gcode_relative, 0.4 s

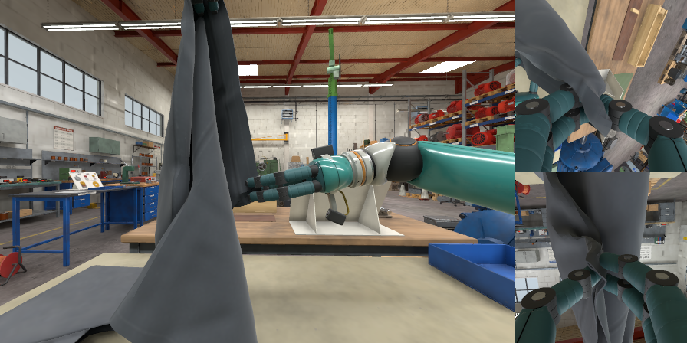R 503 1 284, 2 98 -20, -100 2 -1, 0, tips 0 -7 147, 12 6 148, -12 5 147. L 501 86 589, 67 -8 -74, 74 19 65, 0, tips 0 2 141, 12 -8 145, -12 -8 145. Base. Head 0 0. Camera 198 0 313, 100 0 0, 0 -100 0

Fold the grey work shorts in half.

T1 G91 G1 X-4.3 Y-30.5 Z19.6 A-3.3 B0.4 C-0.9 S0.0
T2 G91 G1 X-3.2 Y-0.1 Z-1.0 A-0.9 B0.5 C0.0 S0.3
